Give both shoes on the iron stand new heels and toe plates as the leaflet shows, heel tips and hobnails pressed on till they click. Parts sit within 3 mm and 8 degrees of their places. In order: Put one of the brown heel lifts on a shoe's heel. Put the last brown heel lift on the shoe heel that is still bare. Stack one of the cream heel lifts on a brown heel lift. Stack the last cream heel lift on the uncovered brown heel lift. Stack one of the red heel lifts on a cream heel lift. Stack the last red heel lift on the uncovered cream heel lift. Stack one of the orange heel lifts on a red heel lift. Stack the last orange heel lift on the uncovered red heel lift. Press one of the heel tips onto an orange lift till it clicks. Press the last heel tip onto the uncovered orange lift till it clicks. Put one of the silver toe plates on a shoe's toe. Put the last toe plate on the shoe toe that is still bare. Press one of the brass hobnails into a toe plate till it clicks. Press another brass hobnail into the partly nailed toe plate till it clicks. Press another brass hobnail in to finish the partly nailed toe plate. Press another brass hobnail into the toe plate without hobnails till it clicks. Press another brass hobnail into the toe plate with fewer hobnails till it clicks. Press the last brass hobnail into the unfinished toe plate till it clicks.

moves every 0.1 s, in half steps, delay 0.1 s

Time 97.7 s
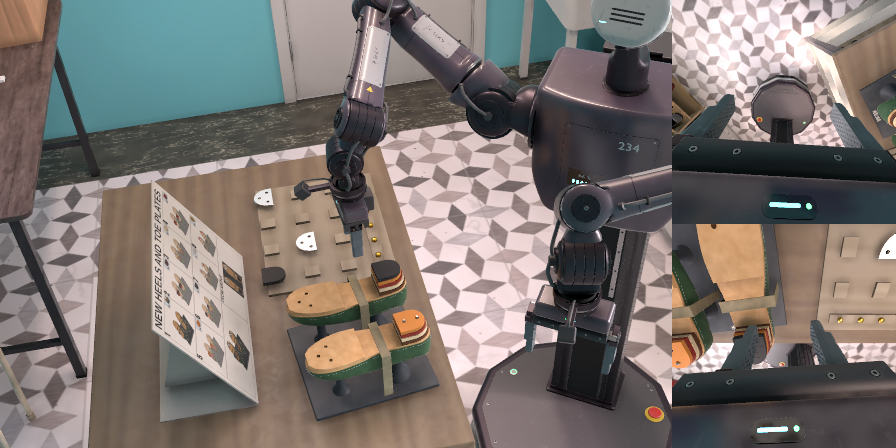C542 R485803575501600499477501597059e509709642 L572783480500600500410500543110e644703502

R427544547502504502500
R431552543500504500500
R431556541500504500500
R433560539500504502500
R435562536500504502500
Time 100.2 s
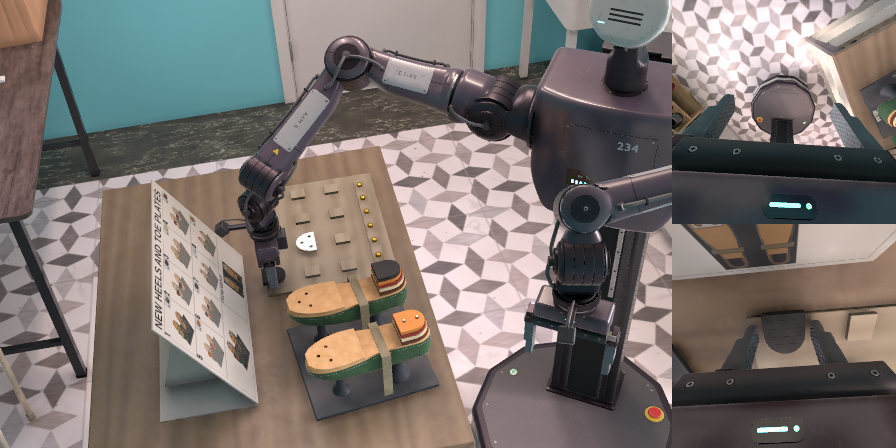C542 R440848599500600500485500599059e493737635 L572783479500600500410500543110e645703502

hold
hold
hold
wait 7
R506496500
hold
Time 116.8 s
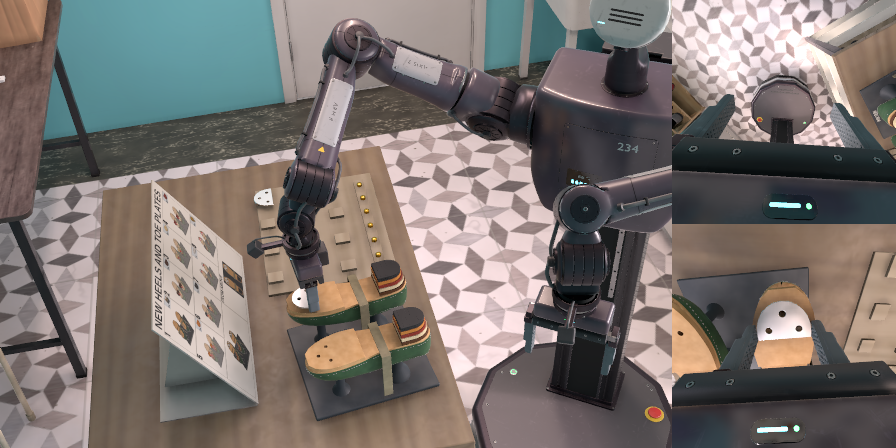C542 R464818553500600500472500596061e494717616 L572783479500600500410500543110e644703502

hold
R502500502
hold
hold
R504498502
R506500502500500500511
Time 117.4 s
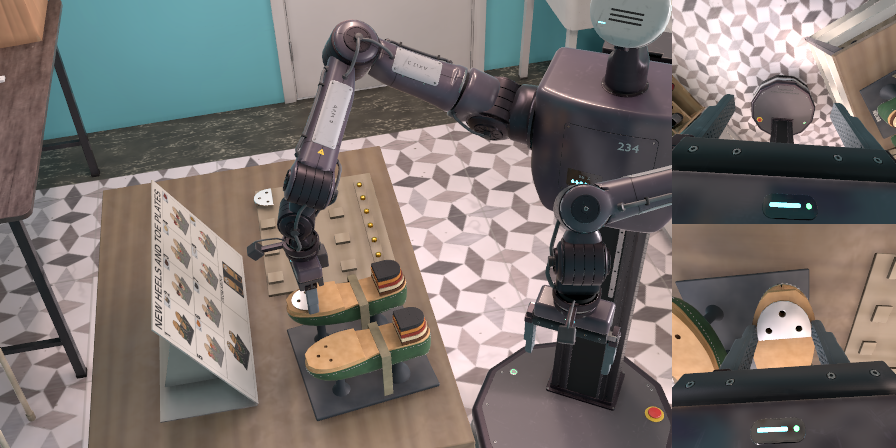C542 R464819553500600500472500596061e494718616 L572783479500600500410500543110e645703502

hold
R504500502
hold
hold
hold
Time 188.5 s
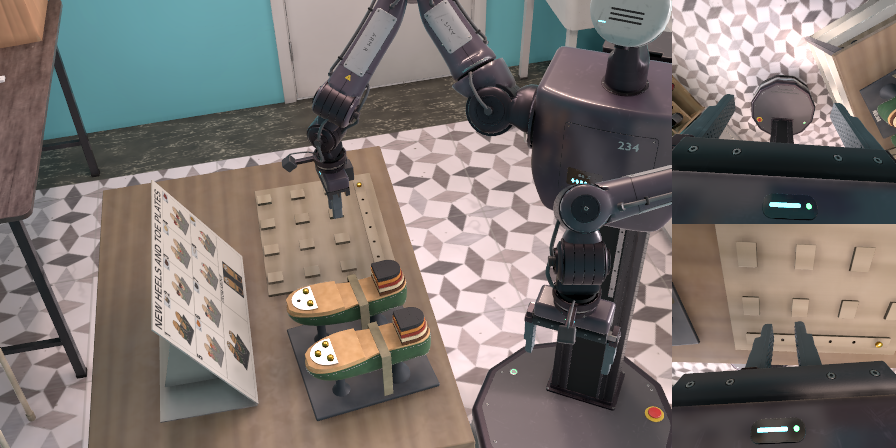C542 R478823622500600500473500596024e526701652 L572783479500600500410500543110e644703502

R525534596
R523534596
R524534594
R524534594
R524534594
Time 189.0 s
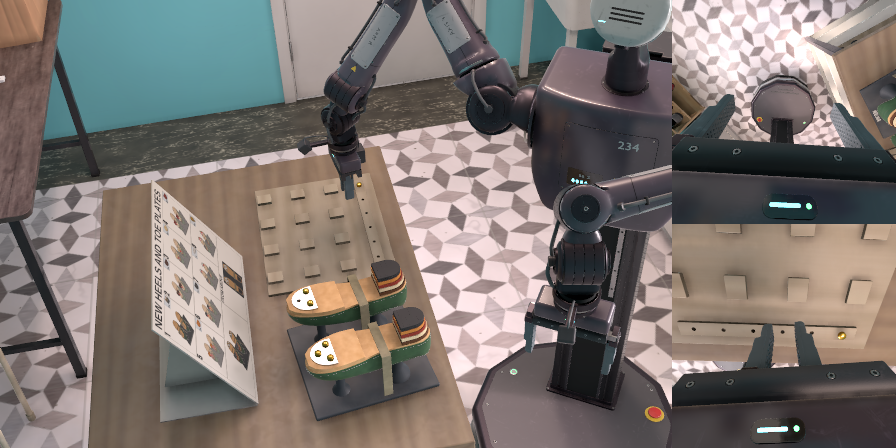C542 R484833648500600500473500596024e530702655 L572783479500600500410500543110e644703502

R522532586e497522518
R521528576e497524518
R516520553
R510510533
R505504514
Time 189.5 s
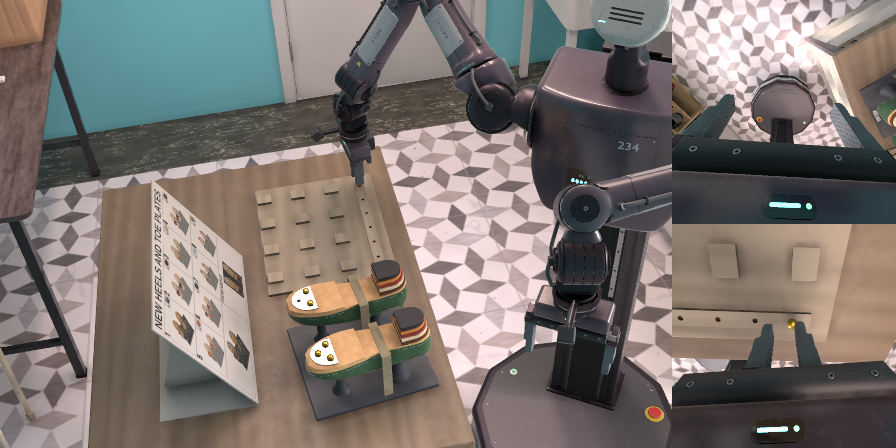C542 R489841670500600500473500596024e530706659 L572783480500600500410500543110e644704502

hold
hold
hold
R502508502
R502520504
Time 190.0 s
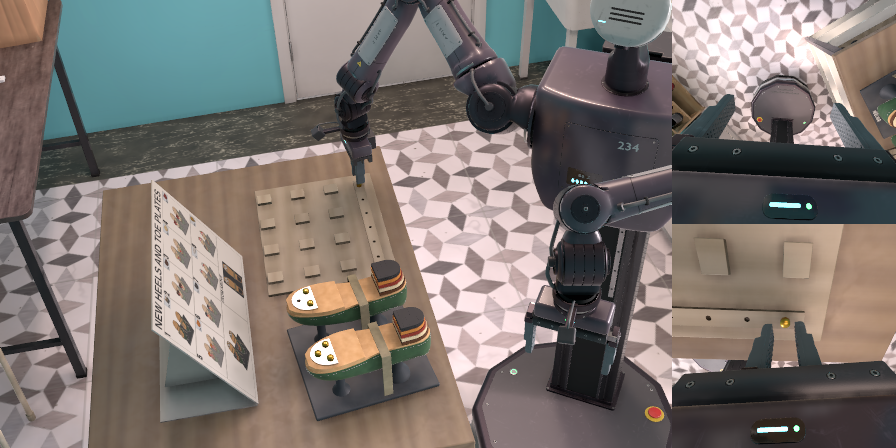C542 R490842672500600500473500596024e529707660 L572783479500600500410500543110e644704502

R502524502
R500520500500500500500
R502512500
hold
hold
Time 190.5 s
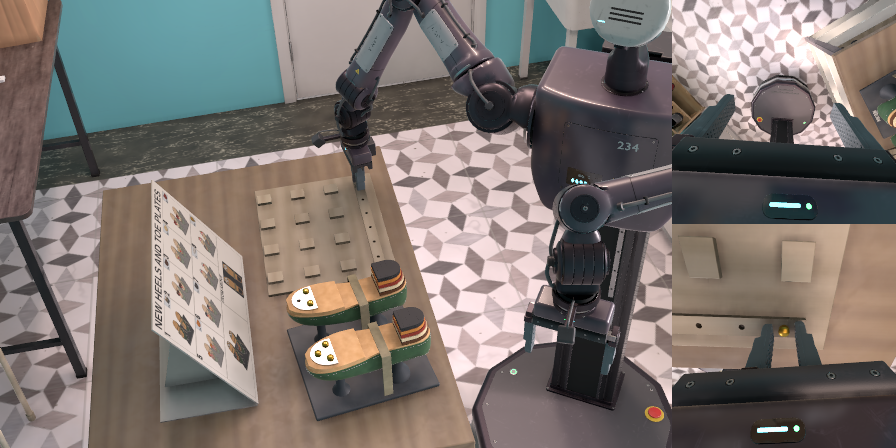C542 R490847672500600500473500596024e526711661 L572783479500600500410500543110e644704502

R502498500500500500476
R502498502
hold
hold
hold
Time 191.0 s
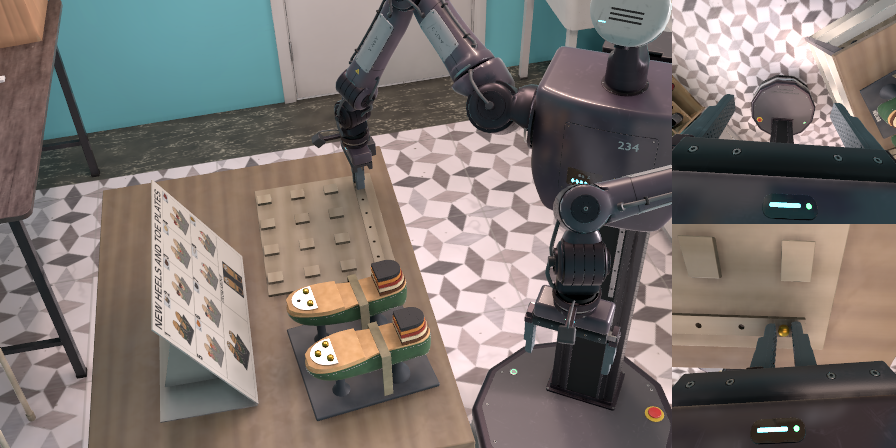C542 R490847672500600500473500596012e526711661 L572783479500600500410500543110e644704502

hold
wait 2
R502488500
R502474498
R501458490
R498446478
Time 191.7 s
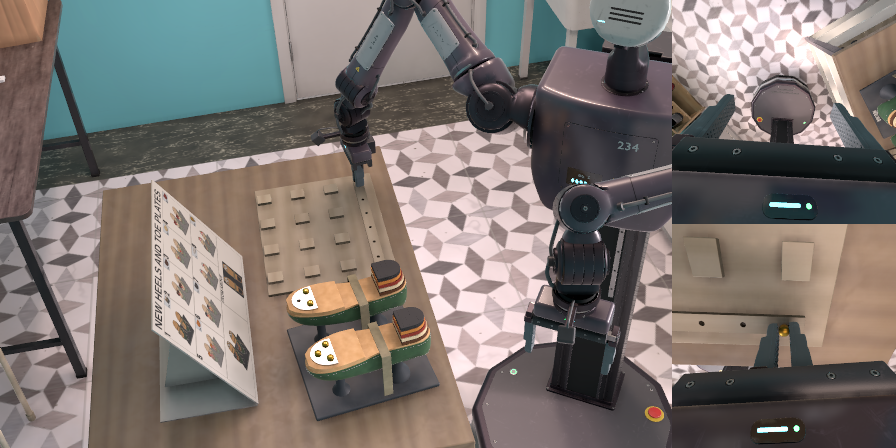C542 R490845672500600500473500596012e528709660 L572783479500600500410500543110e644704502

R491442453e523466484
R485444429
R482452415
R480460410
R478464406
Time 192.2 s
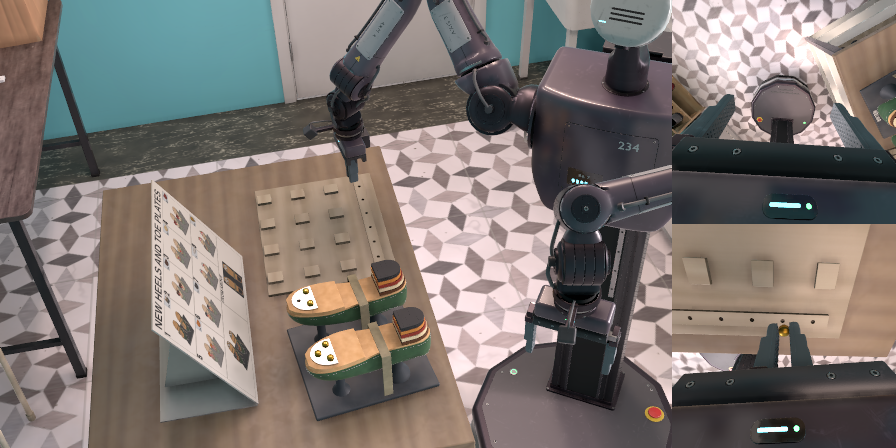C542 R486830656500600500473500596012e533699655 L572783479500600500410500543110e644704502

R478466406
R478470406
R479472404
R479474404
R479474404e464522500
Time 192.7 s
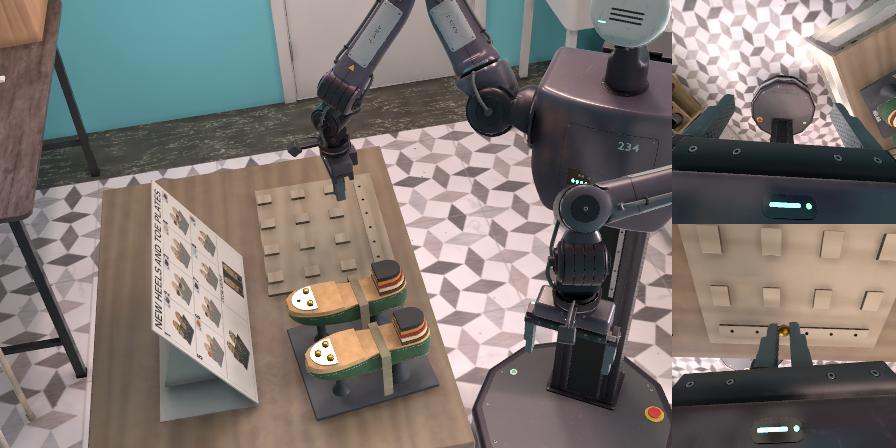C542 R479821630500600500473500596012e530697650 L572783479500600500410500543110e644704502

R479474404e457534507
R477474404e453530491
R477474404e448524472
R477474404
R477474402
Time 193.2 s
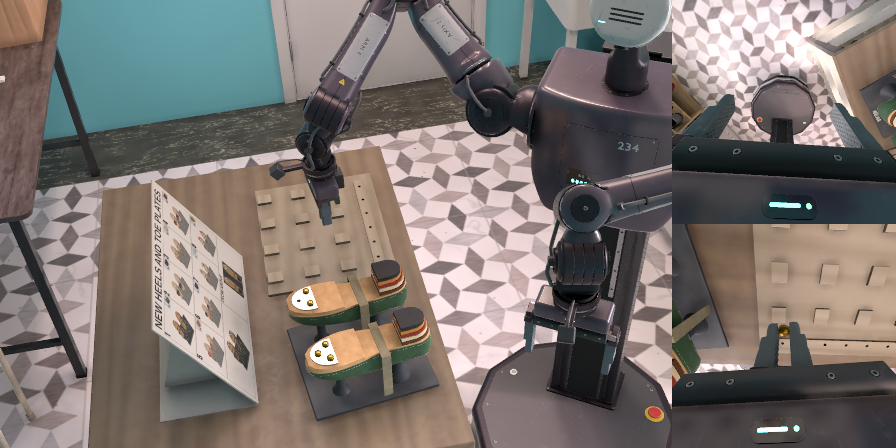C542 R472815603500600500473500596012e519703647 L572783480500600500410500543110e644704502

R479476404
R477478404
R477482404
R479492402e453516423
R479504404e462510413
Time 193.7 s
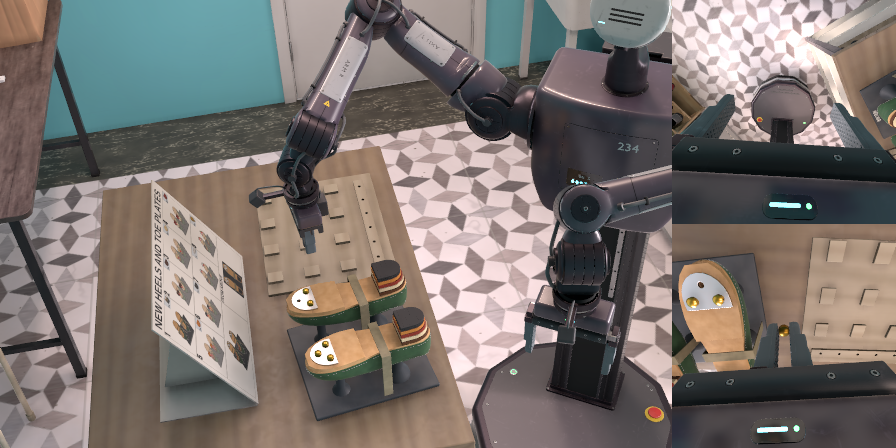C542 R464809576501600500473500596012e504709633 L572783479500600500410500543110e644704502

R482512411
R487518423
R494514445
R496508468
R499500486
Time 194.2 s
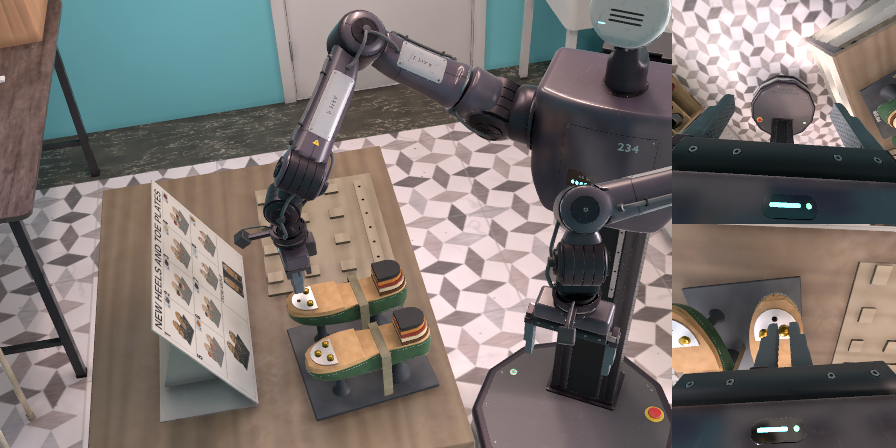C542 R459813554501600501473499596012e497712613 L572783479500600500410500543110e645703502

hold
R504498502
hold
hold
hold
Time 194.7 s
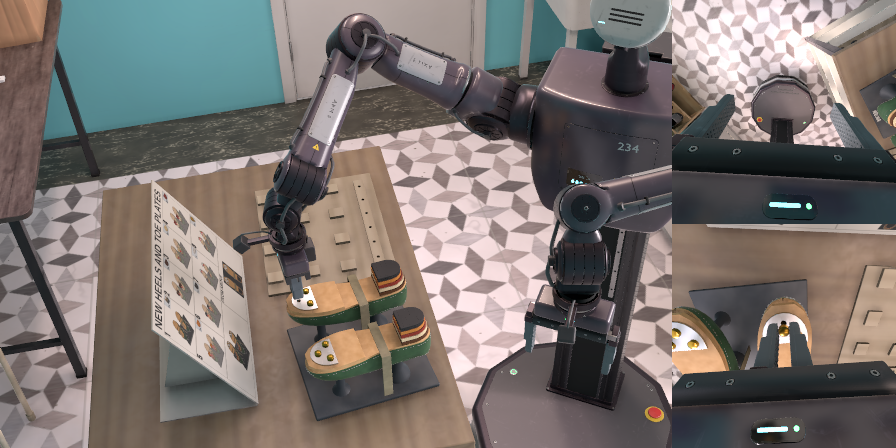C542 R459813552500600500473500596012e497712611 L572783479500600500410500543110e645703502

R504502502
R504508502
R504510500
R502510500
R502510502
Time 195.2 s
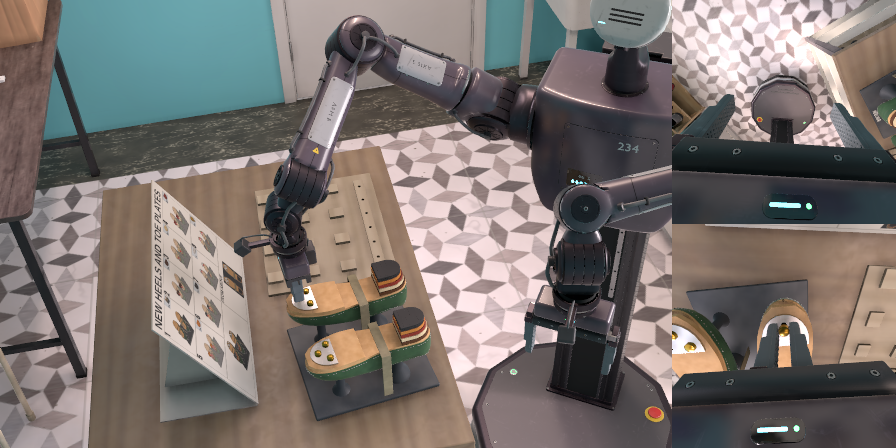C542 R459815552500600500473500596012e496713611 L572783479500600500410500543110e645703502

R504508502
R504504502
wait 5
R504496502
hold
hold
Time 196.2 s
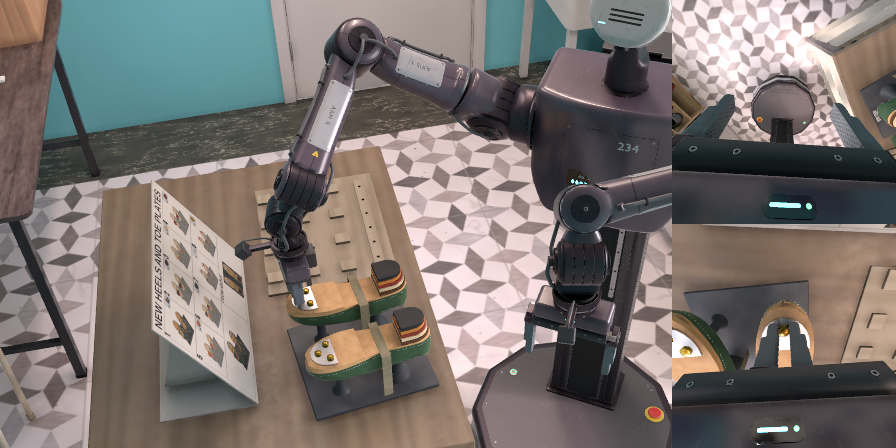C542 R459817552500600500473500596012e496714611 L572783479500600500410500543110e645703502

hold
R502504502
R502510502
R504512502
R504518502
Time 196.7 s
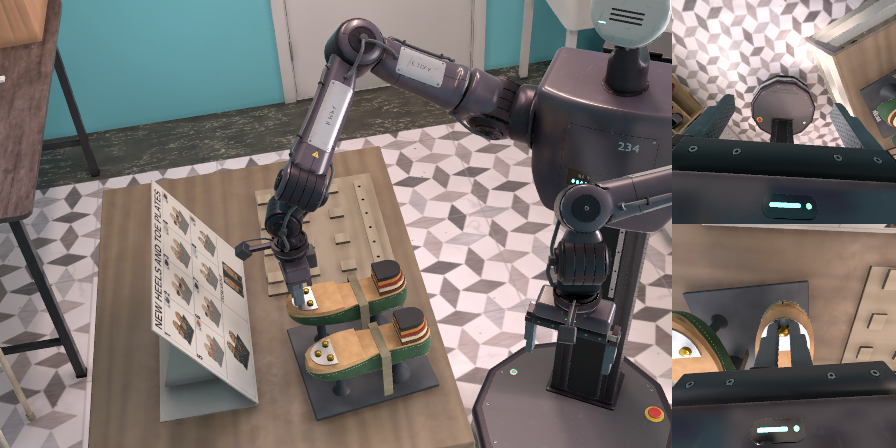C542 R459818552500600500473500596012e495714610 L573783479500600500410500543110e645703502

hold
hold
hold
hold
R502502502
R504494502
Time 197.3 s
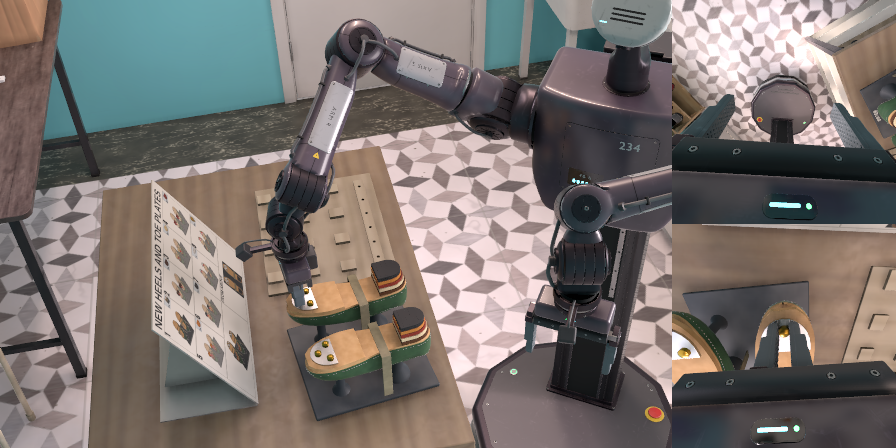C542 R459818552500600500473500596012e495714610 L573783479500600500410500543110e644703502

R504492502
hold
hold
hold
hold
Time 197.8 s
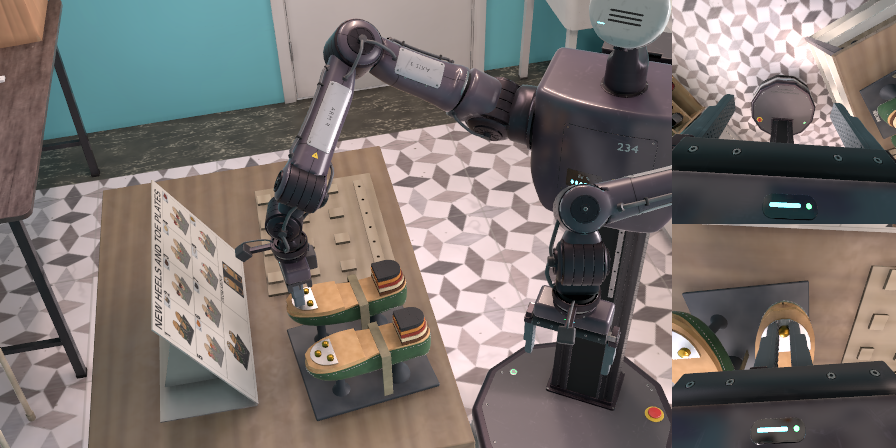C542 R459818552500600500473500596012e495714611 L572783479500600500410500543110e645703502

hold
R502494502500500500510
R502494502500500500509
hold
hold
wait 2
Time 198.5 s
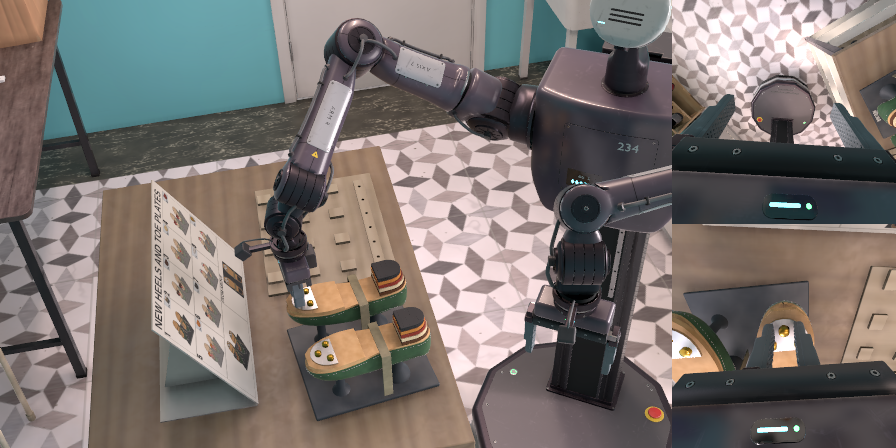C542 R459817552500600500473500596021e495714611 L572783479500600500410500543110e645703502

hold
hold
hold
R504486502
R508472503500500502540
R517452509500500502540
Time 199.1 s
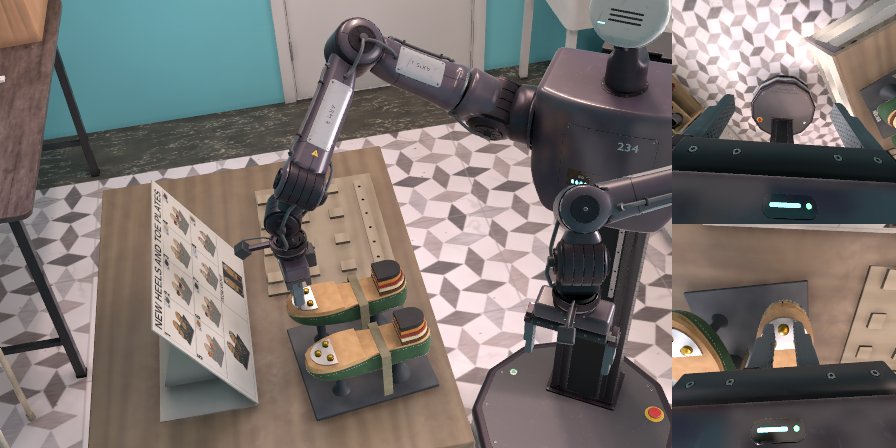C542 R459816552500600500473500596021e496713611 L572783479500600500410500543110e645703502

R529436518500500500540
R544426527500500500540
R558426536500500500540
R565430543500500500540
R567434543502500498540e539470551
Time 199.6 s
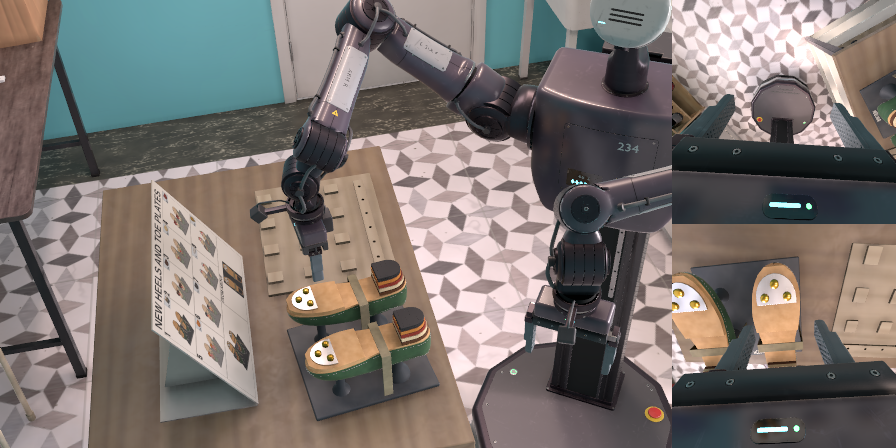C542 R470798558499600499473501596075e502707622 L572783479500600500410500543110e645703502

R563442540502500498528e547462539
R558454536e542472535
R544468527
R527480516
R513490509
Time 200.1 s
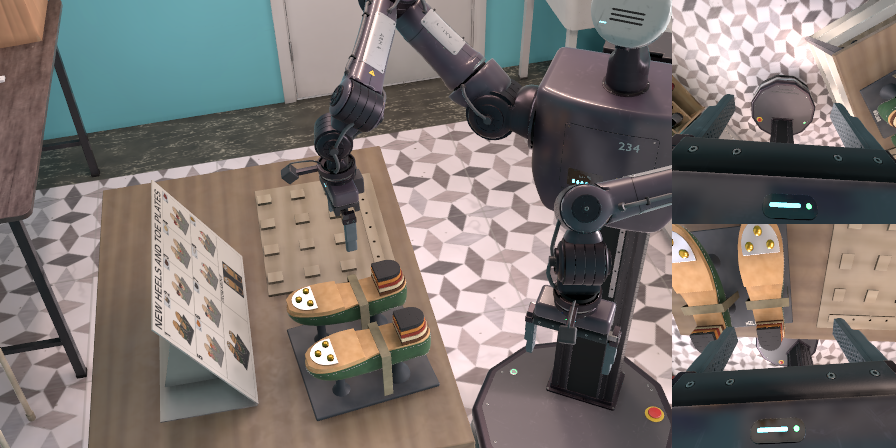C542 R484786567500600500473500596110e512701636 L573783479500600500410500543110e644703502

hold
hold
hold
hold
hold
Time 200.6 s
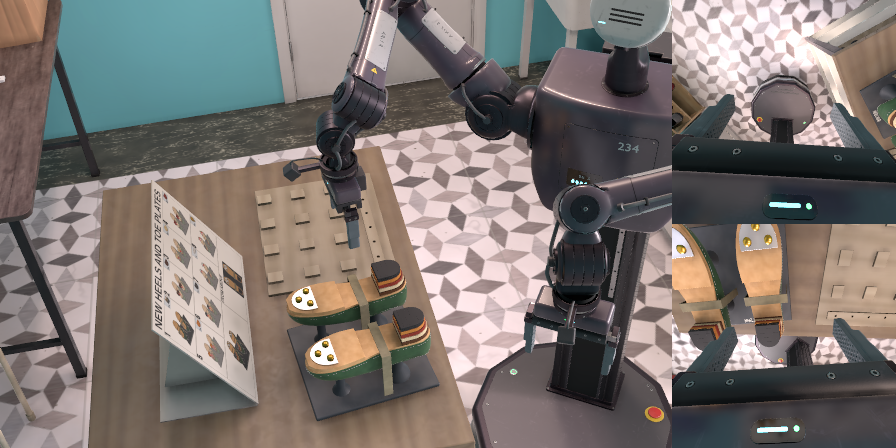C542 R485785568500600500473500596110e513700637 L572783479500600500410500543110e644703502

hold
hold
hold
hold
hold
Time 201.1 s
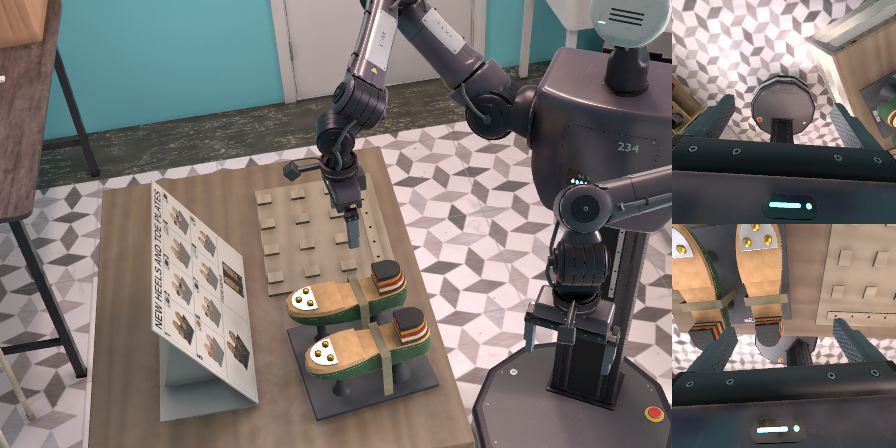C542 R485785568500600500473500596110e513700637 L572783479500600500410500543110e644703502

hold
hold
hold
hold
hold
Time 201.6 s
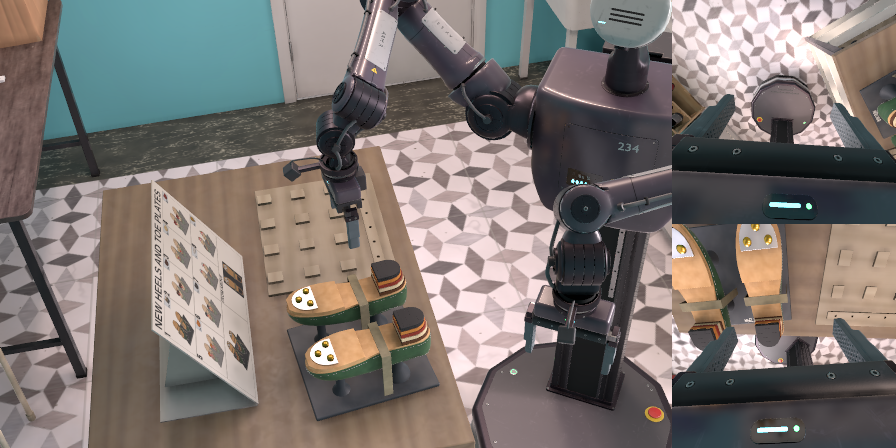C542 R485785568500600500473500596110e513700637 L572783479500600500410500543110e644703502

done
